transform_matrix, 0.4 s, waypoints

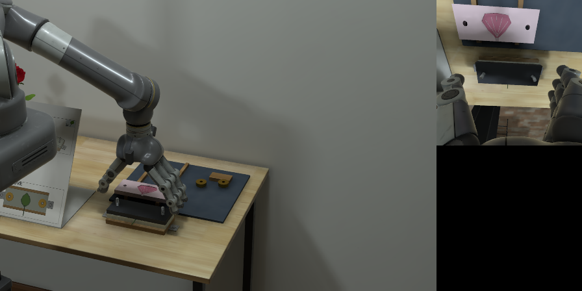R 446 -76 838, -1 0 -100, 18 -98 0, 152, tips 0 -104 169, 30 101 171, 0 102 171, -30 101 172. Camera -827 -979 1801, 78 42 -47, 48 -88 2
matrix: 0.983 0.184 -0.008 0.446 0.184 -0.983 0.001 -0.076 -0.008 -0.002 -1.000 0.838; gripper: 0.152; thumb: 0.000 -0.104 0.169; index: 0.030 0.101 0.171; middle: 0.000 0.102 0.171; ring: -0.030 0.101 0.172

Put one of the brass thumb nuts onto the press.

matrix: 0.983 0.183 -0.004 0.446 0.183 -0.983 0.006 -0.076 -0.002 -0.006 -1.000 0.846; index: 0.030 0.102 0.171; middle: 0.000 0.101 0.172; ring: -0.030 0.102 0.172
